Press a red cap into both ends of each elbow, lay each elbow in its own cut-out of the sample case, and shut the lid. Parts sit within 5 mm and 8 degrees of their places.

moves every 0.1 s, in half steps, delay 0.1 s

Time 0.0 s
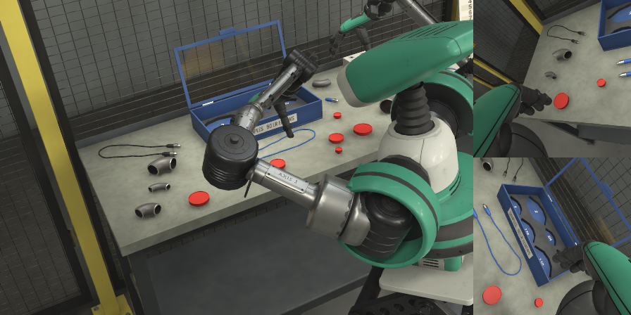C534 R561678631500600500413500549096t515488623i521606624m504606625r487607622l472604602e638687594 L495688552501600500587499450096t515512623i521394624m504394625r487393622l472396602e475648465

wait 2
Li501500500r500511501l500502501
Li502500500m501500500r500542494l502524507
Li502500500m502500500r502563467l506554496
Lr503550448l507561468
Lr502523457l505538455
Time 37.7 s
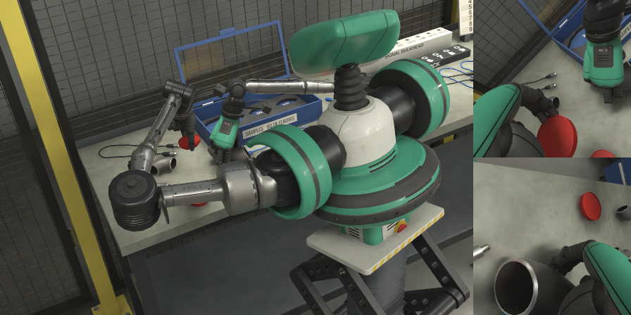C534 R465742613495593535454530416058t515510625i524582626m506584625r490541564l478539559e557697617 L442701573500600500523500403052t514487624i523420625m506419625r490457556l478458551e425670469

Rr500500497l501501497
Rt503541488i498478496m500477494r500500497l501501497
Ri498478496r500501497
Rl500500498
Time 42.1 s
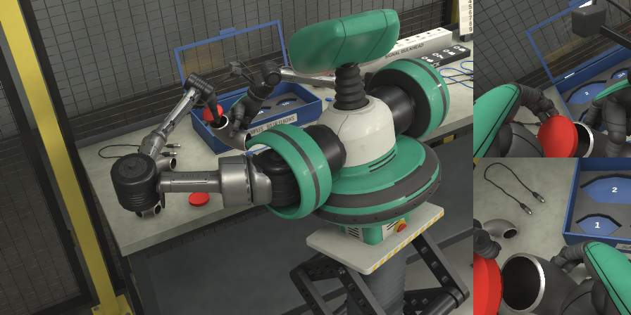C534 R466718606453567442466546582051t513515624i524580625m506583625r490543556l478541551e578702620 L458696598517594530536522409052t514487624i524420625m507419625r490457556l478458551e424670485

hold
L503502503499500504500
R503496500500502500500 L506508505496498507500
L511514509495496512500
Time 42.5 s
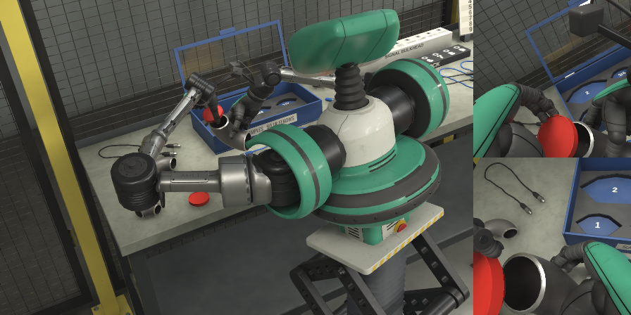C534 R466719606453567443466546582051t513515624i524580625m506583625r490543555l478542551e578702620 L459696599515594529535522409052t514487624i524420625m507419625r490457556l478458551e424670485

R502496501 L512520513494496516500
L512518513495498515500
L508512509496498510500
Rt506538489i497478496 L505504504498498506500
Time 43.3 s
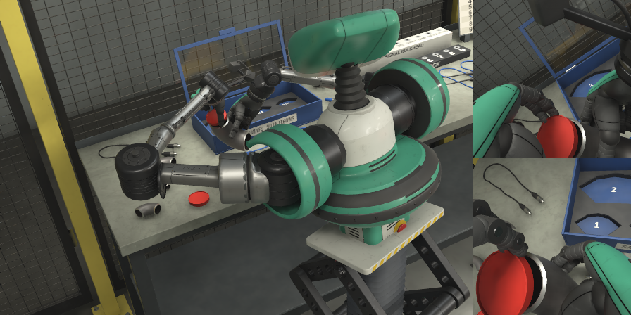C534 R466719606453567443466546582051t514516624i524580625m506583625r490543555l478542551e578702620 L460701602503597525536522409052t514487624i524420625m507419625r490457556l478458551e425669493

hold
L504498498
hold
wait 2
L502502501497500500500
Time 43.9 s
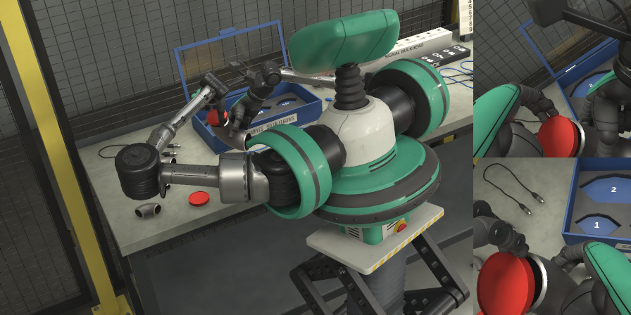C534 R466719606453567443466546582051t514516624i524580625m506583625r490543555l478542551e578702620 L461701602504597525536522409052t514487624i524420625m507419625r490457556l478458551e425669493

Rt506537489 L502504504496500502500t502465492
L502506507497500503500
L502508507497500503500
L503510503
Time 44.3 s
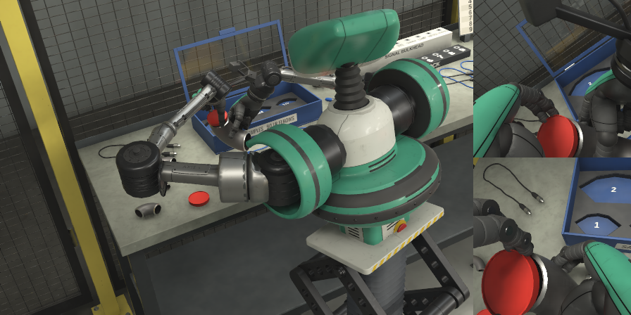C534 R466719606453567443467546582051t515516624i524580625m506583625r490543555l478542551e578702620 L461702603502597523535520409052t513487624i524420625m507419625r490457556l478458551e425669496

L503510500
L503508500
L502506501
hold
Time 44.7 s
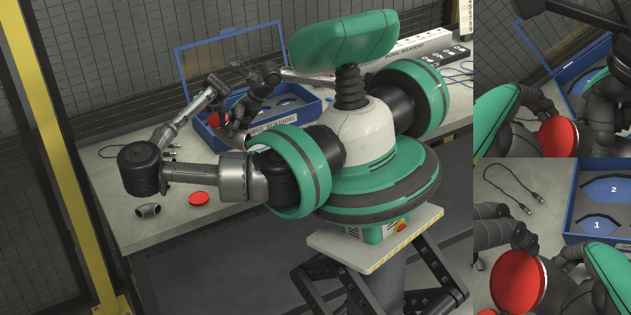C534 R466719606453567443467546582050t515516624i524580625m506583625r490543555l478542551e578702620 L461704604502597522535520409052t513487624i524420625m507419625r490457556l478458551e425670497

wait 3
L501502498
L503508500
L503518503
R501492498 L506530505
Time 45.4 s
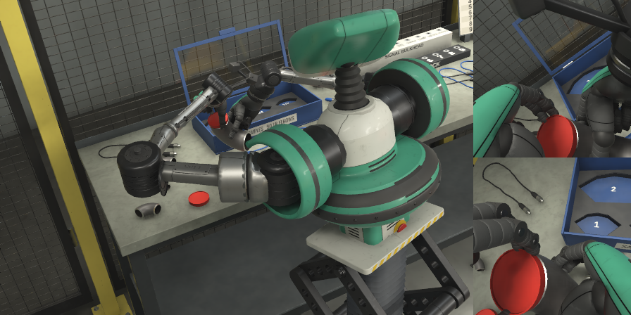C534 R466719606453567443467547582050t515516624i524580625m506583625r490543555l478542551e578703620 L461705604502597522535520409052t513487624i524420625m507419625r490457556l478458551e425671497

L508540507t505466492m499518495
Rt503537489i499479497m500479495 L508542507
L507538504
L507532501
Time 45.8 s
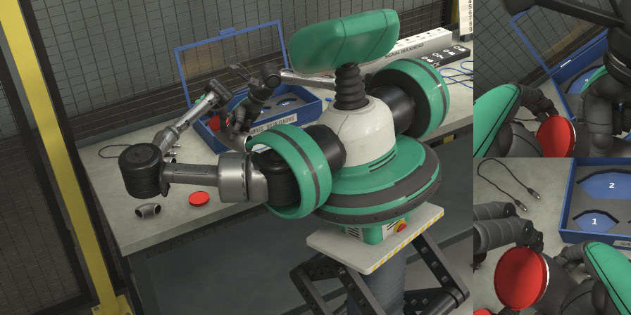C534 R467721606454568443468548582050t515519624i523582626m504585626r490543555l478542551e579703619 L462708605502597523535521409052t511486624i523420625m506419625r490457556l478458551e425672498

L506526500
L504516495e500498500
L501504493
L499488489
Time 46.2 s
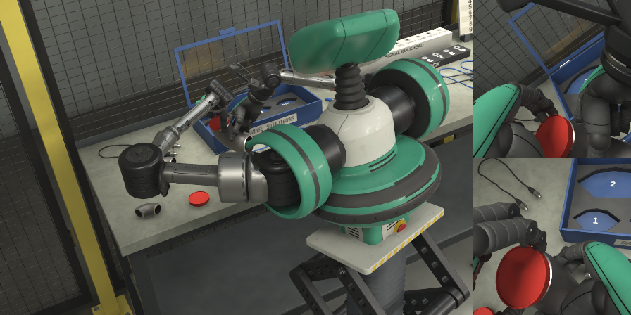C534 R466721606454567442468548581050t515519624i524582626m503586626r490543555l478542551e579703619 L462708605502597523535521409052t511486624i523420625m506419625r490457556l478458551e425672498

L498474487
L498472487
L498476490
L498484496t503476493i500513498m500511498
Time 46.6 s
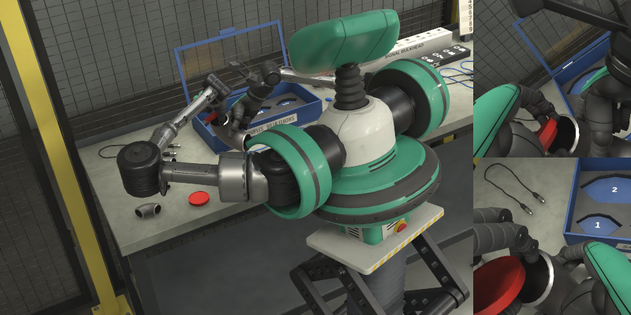C534 R466718606452567443467546582048t517519624i525581626m505585626r490543555l478542550e578702620 L461703603502597522535520408021t516468622i522433623m506432622r490457556l478458551e425670496

Lt501487495m500502500
Lt501490497i500509498m500508499
L501498498t497517508i501494503m501496504r500503510l501503509
Lt497515508i501496503m501497504
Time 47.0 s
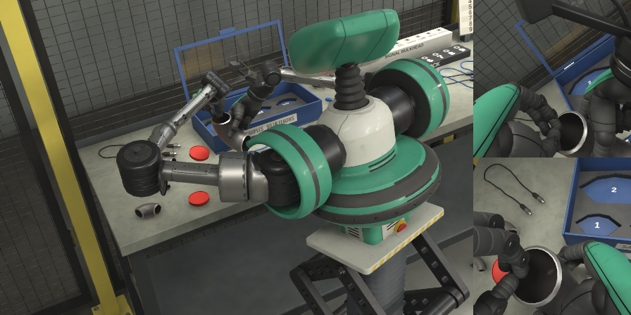C534 R466718606452567443466546582048t516519624i525580626m505584626r490543555l478542550e578702620 L461702603502597522535520409000t518451616i522441622m506440621r490457556l478458551e425669496

Lt498511507i501497503m500498504
Lt499499502i501503501m500503501
Lt500495500i500505500m500504500
Lt500494500i500506500m500505500
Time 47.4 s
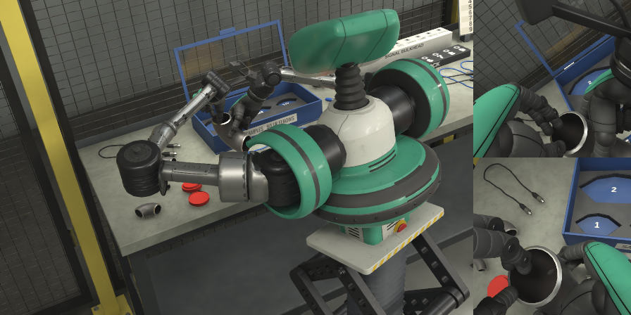C534 R466718606452567443466546582048t516519624i525580626m505584626r490543555l478542550e578702620 L461702603502597522535520409009t515463625i524439626m506439625r490460566l479461560e425669496

Lt500495500i500506500m500505500
Lt500496500i500506500m500505500
R501494498 Li500506500m500505500
Li500505500m500505500
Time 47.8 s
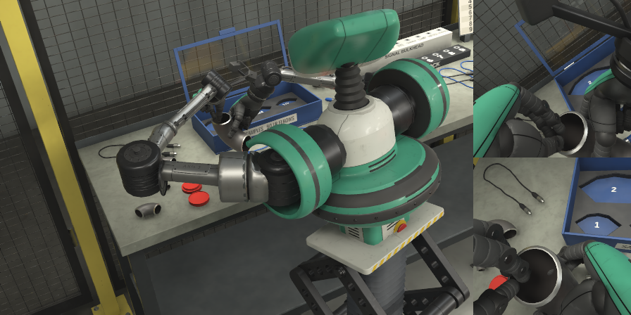C534 R466718606452567443466546582048t516519624i525580626m505584626r490543555l478542550e578702620 L461702603502597522535520409000t515458625i524445626m506444625r490460566l479461560e425669496

R506492502503496500500 L500494497t500507500i500495499m500496500
R516488509510490498500 L500482494t500513500i500488500m500489500
R531482516520482496500 L496474486498492499500t500517500i500483499m500484500
R550474522529472494500 L489476472496482499500t500519500i500482500m500483500
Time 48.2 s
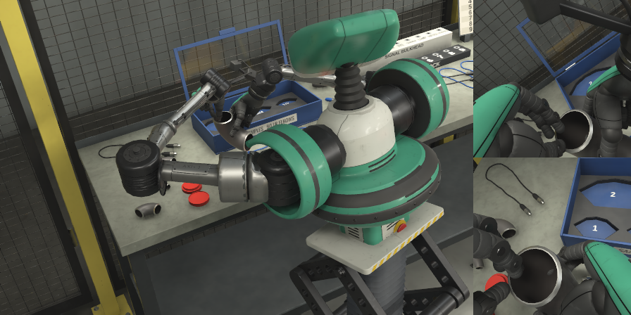C534 R468717607456570444463543582048t516519624i525580626m505584626r490543555l478542550e579702620 L460700602502598522536520409012t515466625i524440626m506439625r490460566l479461560e425669496

R560466528536464492500 L480492459494470498500t500518500i500482500m500483500
R566464531539462491500 L472516447491458495500t500518500i500482500m500482500
R566464531540460490500 L467536440488450495500t500515500i500485500m500485500
R567466529540460490500t501535488i497480496 L467548437488448495500e497502485
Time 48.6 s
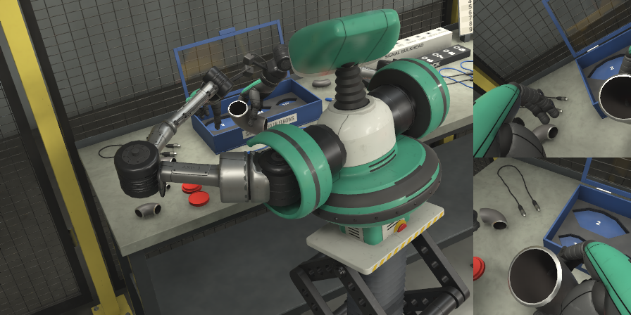C534 R484711614477588458441522578048t516519624i525580626m505584626r490543555l478542550e590694622 L454702591499599516562513422062t515491625i524414626m506414625r490460566l479461560e424668492

R566466531540460490500 L466550439488448495500
R567466529540460490500 L466550439485448495500
R567466529540460490500 L466550439485448495500
R566468528539460491500 L466550439488448495500
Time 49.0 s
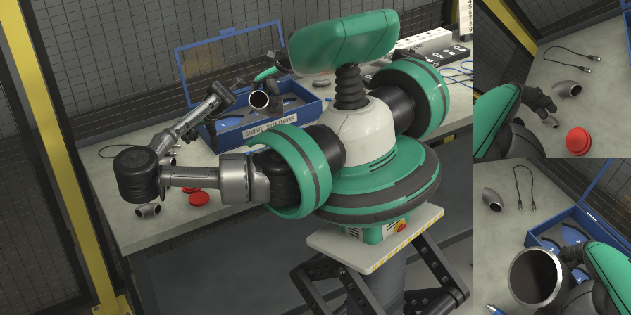C534 R499705621493598481421506561048t516519624i525579625m505584626r490543555l478542550e601687622 L447713578499600507587505450070t515496625i524411626m506410625r490460566l479461560e424670489

R558472524533466492500 L470544445490454496500
R544476517525474493500 L479532460490468496500
R526484509517484496500 L487520475494480498500
R510492504 L492510488
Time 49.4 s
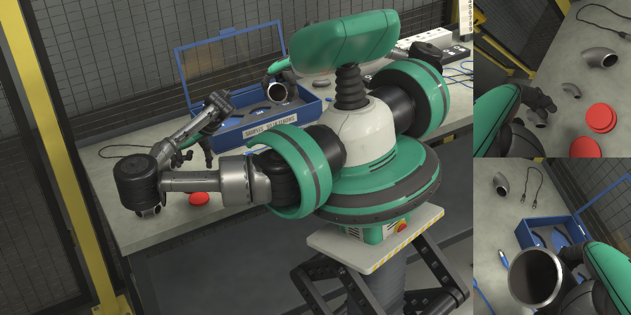C534 R509701626500600500411500545048t516519624i525579625m505584626r490543555l478542550e610684620 L442720569500600501596500473070t515496625i524411626m506410625r490460566l479461560e424673488

hold
hold
hold
R501494498 L504512498
L504528498e500504503
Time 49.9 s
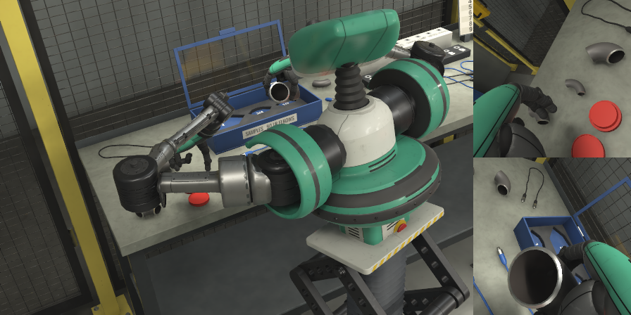C534 R509701626500600500410500544048t516519624i525579625m505584626r490543555l478542550e610684620 L441720569500600501597500474070t515496625i524411626m506410625r490460566l479461560e424673487

Re503494500 L505550497e500510503
Rt502536488i497482497 L504564495
L505568494
L504562495499498502500
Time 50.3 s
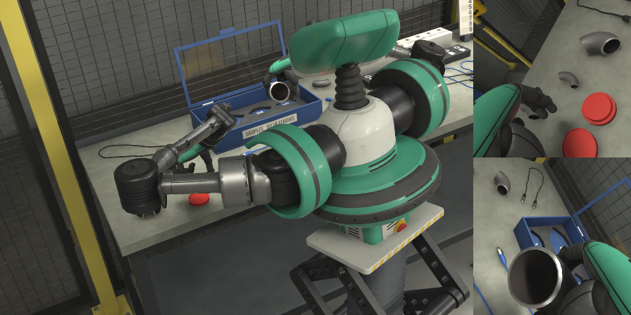C534 R509701626500600500410500544048t516519624i525579625m505584626r490543555l478542550e610683620 L442730569500600500597500474070t515496625i524410626m506410625r490460566l479461560e424675488

L503552497
L501544498500500500500
L501538498
L501534498
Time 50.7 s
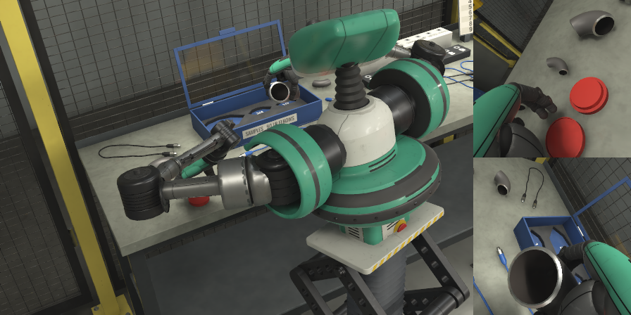C534 R509701626500600500410500544048t516519624i525579625m505584626r490543555l478542550e610683620 L443742568500600500597500475070t515496625i524410626m506410625r490460566l479461560e424681489

L501524498
L500514500
L500508500
hold
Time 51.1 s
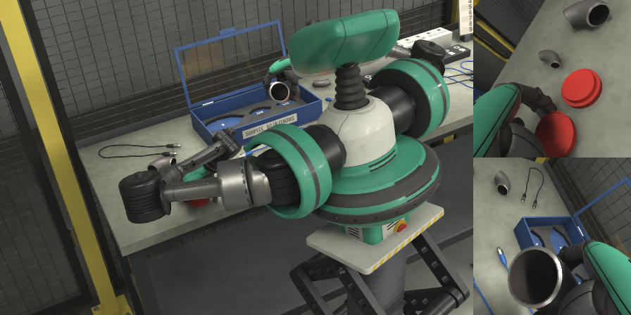C534 R509701626500600500410500544048t516519624i525579625m505584626r490543555l478542550e610683620 L443747568500600500597500475071t514496625i524410626m506410625r490460566l479461560e424683489

Lt501497500i500501500m500502500
Lt501491500i500504500m500505500r500499498l500500498
L500504497t501485500i499507500m500508499r500500497l501500497
R497496500506496500500 L498496496t501484500m500508499e500492500
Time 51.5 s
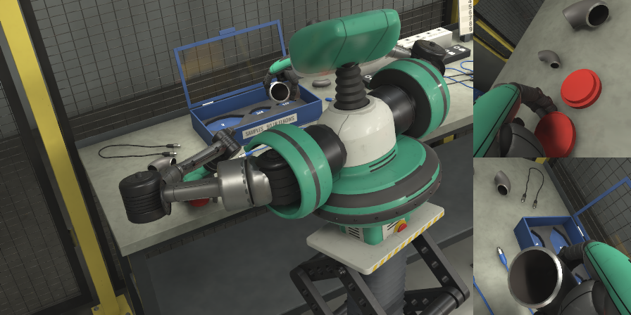C534 R509701626500600500410500544048t516519624i525579625m505584626r490543555l478542550e610683620 L443747568500600500597500475064t514493625i524414626m506414625r490460564l479461558e424683489

R494498498513490498500 L497490497t501484499i500506500m500507499r500500497l501499497e498488499
R490500496521482494500 Lt501488498i500508499m500509499r500500497
R490502496528476492500 L498494499m500510499l500500498
R488502495532474491500 Lt500488498i500508499m500510499r500500497l500500498
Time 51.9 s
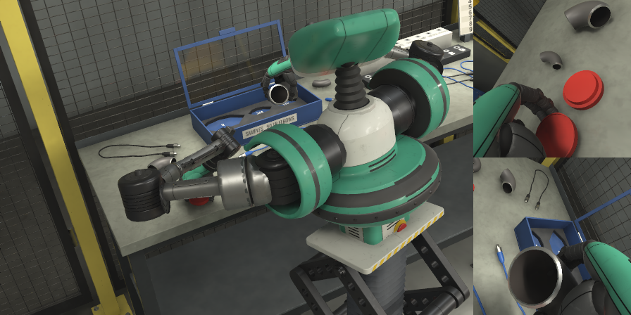C534 R508702627502599511407498535048t516519624i525579625m505584626r490543555l478542550e609683620 L443746568500600500597500475054t515486624i524418625m506417625r490460561l479460555e424682489

R488502495533474492500 Lt500486498l500500498
R488502495533472492500 L501500498r500499497l500499498
R488504495533472492500
R488504495532472493500
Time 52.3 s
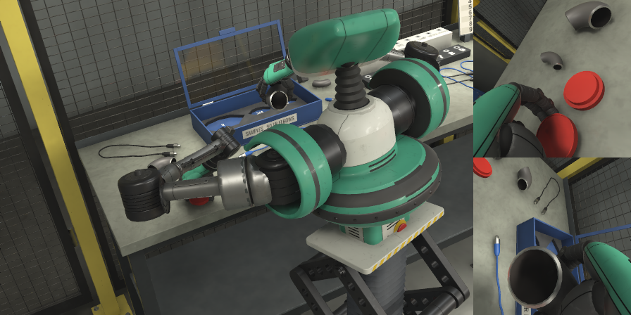C534 R505704627505593535401499515048t516519624i525579625m505584626r490543555l478542550e606684621 L443746568500600500597500475054t515487624i524419625m507418625r490460558l478460553e424681489

R491506495532472493500 L501496498r500499499l500499499
R491506495533472492500 L501486498
R491506495533474492500 L501472498
R490506496532474493500 L500452500i499506500r500499499l500499499
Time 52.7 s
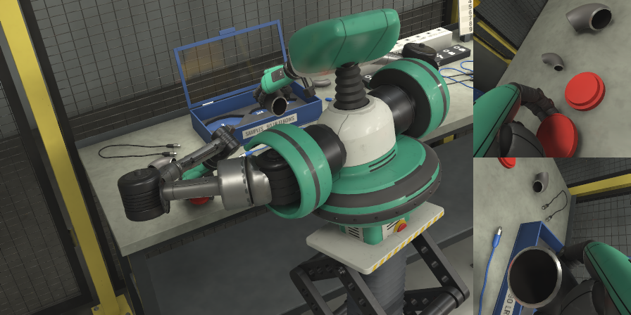C534 R503705627501582558400504495048t516519624i525580625m505584626r490543555l478542550e605685621 L443744568500600500597500475054t515487624i524419625m507418625r490459557l478459552e424681489

R491508498532472493500 L502434501500504500500
R493506496533472492500 L508424509500514500500
R493506496533472492500 L513422519499524502500e497466497
R491508498532472493500 L518426528500536503500e500466503
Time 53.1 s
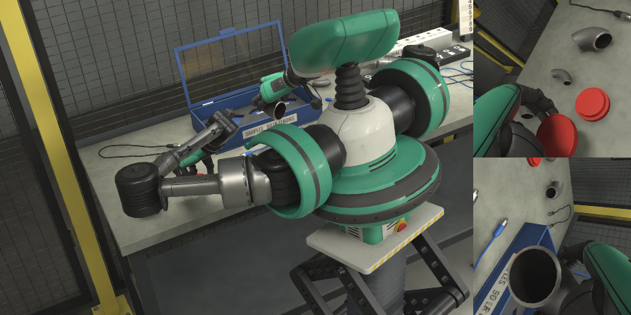C534 R500707628490563577404515475048t517519624i525580625m505584626r490543555l478542550e606686621 L444728570499600500594500466054t515487624i524419625m507418625r490458556l478458551e424675488

R493508499531474492500 L523434538500546503500e500472503
R491508498532474491500 L524440542500552503500e502478504
R491508498533472492500 L524444542500554503500e502478501
R493510499532472493500 L526446541500554503500
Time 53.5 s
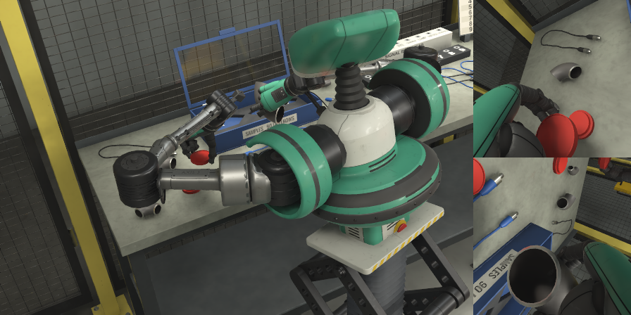C534 R497709629479547586411528463048t517519624i525580625m505584626r490543555l478542550e607687620 L448717578497600500578502438054t515487624i524419625m507418625r490458556l478458551e424671488

R493508499532472493500 L526446543500554503500
R489508498531472492500 L526448543500554503500
R487508497532472491500 L524448542502554501500
R485508495533472492500t499536488i498482497 L524448542502554501500
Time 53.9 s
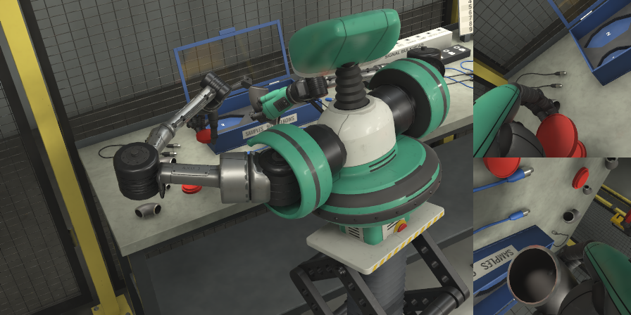C534 R494711629461526588424545453048t517519624i525580625m505584626r490543555l478542550e610688619 L454704588495600502543503410054t515487624i524419625m507418625r490458556l478458551e425667491

R482508493532474493500 L524446542500554503500
R475508489532474493500 L526446541500552503500e505486525
R468508483531472492500 L524448542502552501500e508482531
R455506472531474492500 L524450542502554501500
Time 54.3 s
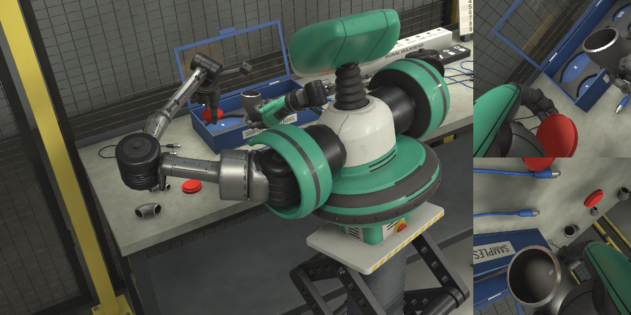C534 R488713627445508583437561452048t517519624i526580625m505584626r490543555l478542550e608689619 L460693598495600503505504400054t515487624i524419625m507418625r490458556l478458551e426663497

R443504462528476492500e446510514 L524452542502554504500
R437504451521482494500e429514515 L521468540502550504500
R434500448513490498500e419518512 L518486537500544503500
R447498454504494498500 L512504526500532500500
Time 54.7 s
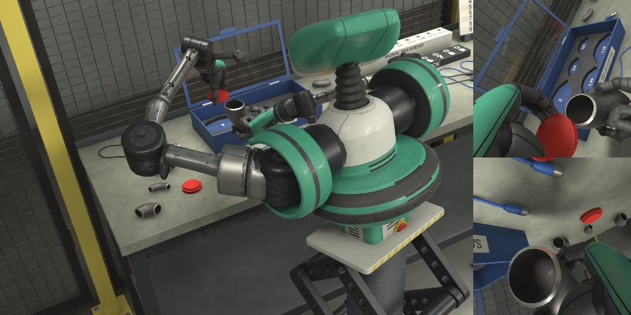C534 R474714617435497576446571455048t517519624i526580625m505584626r490543555l478542550e594693622 L464686607494600506468504405054t515487624i524419625m507418625r490458556l478458551e428663506

R464496469 L507510514502518501500
R485498484 L503508505502508501500
R498496493 L503502500
hold
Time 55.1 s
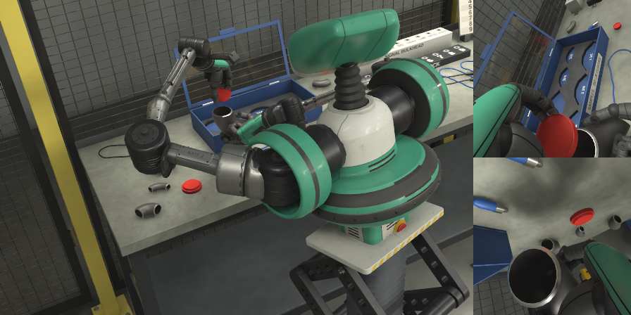C534 R469714613434498575447572455048t517519624i526580625m505584626r490543555l478542550e587694622 L465688609495600507460504408054t515487624i524419625m507418625r490458556l478458551e429664509

hold
hold
hold
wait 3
L500506497
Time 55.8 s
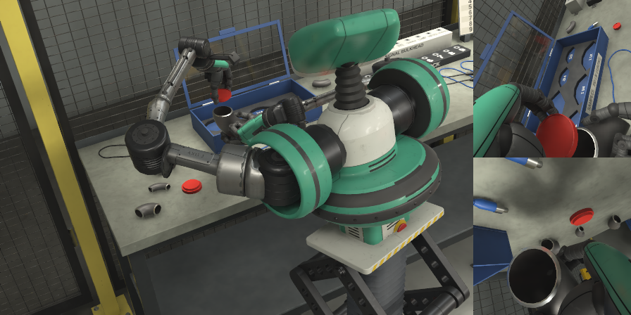C534 R469714613434498575447572455048t517519624i526580625m505584626r490543555l478542550e587694622 L465688609495600507460504408054t515487624i524419625m507418625r490458556l478458551e429664508

L500514494502500501500
L502522491502500504500
L501528490
L502524491500500503500
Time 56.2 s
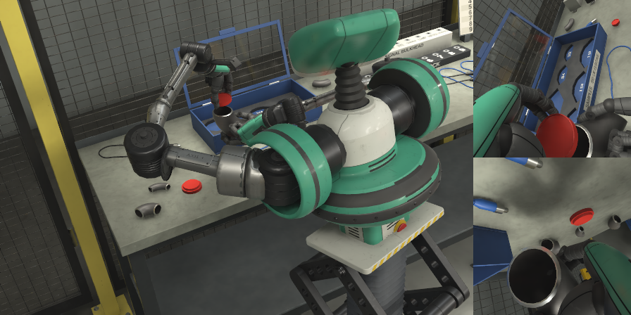C534 R469714613434498575447572455048t517519624i526580625m505584626r490543555l478542550e587694622 L465691608493599507460504408054t515487624i524419625m507418625r490458556l478458551e428665507

L501518493
L501508496502500501500
hold
L501498498
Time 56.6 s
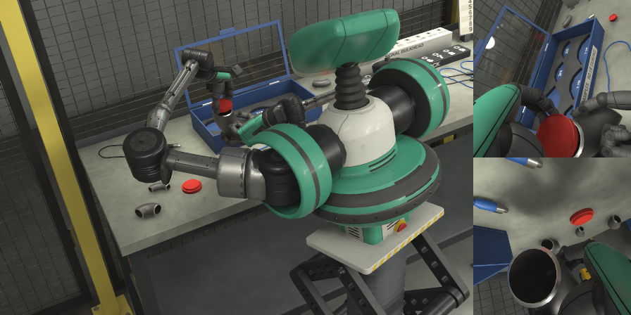C534 R469714613434498575447572455048t517519624i526580625m505584626r490543555l478542550e587694622 L465695607492599508460504408054t515487624i524419625m507418625r490458556l478458551e428667505

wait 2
L500502500497500497500
L499506502495500493500
L500510503497500492500
L500512503497500495500
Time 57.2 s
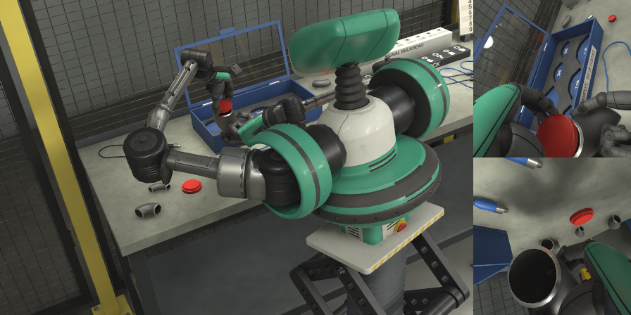C534 R469714613434498575447572455048t517519624i526580625m505584626r490543555l478542550e587694622 L465696607495600506460503408054t515487624i524419625m507418625r490458556l478458551e428668506

L500514500498500496500
L501512498
L501506498500500500500
L501506498
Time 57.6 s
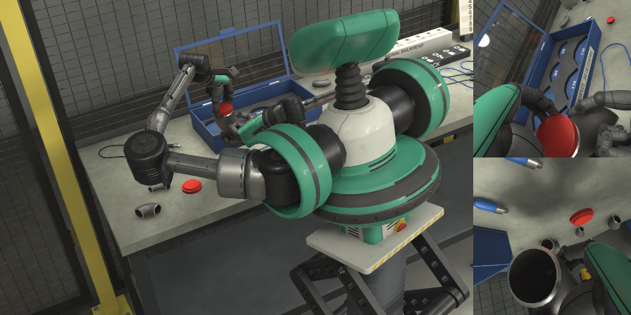C534 R469714613434498575447572455048t517519624i526580625m506584626r490543555l478542550e587694622 L465698607497600505460504408054t515487624i524419625m507418625r490458556l478458551e428670506

hold
hold
hold
Lt500493500i500503500m500505499
Lt501500500i500500501m500501500
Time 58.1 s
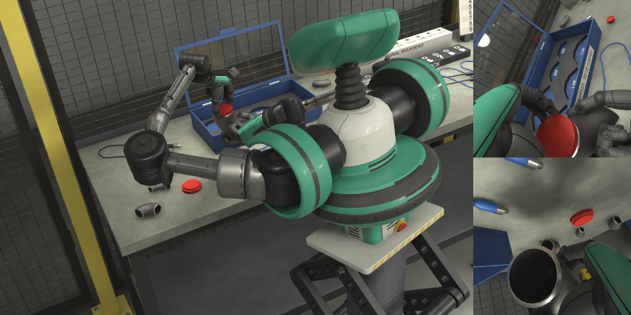C534 R469714613434498575447572455048t517519624i526580625m506584626r490543555l478542550e587694622 L465699608497600505460504408054t515488624i524419625m506418625r490458556l478458551e428670506

Lt500501500i500499500m500499500
Lt500501500i500498500m500498500
Lt500501500i500497499m500497500
L501502498t500502500i500497500m500497500
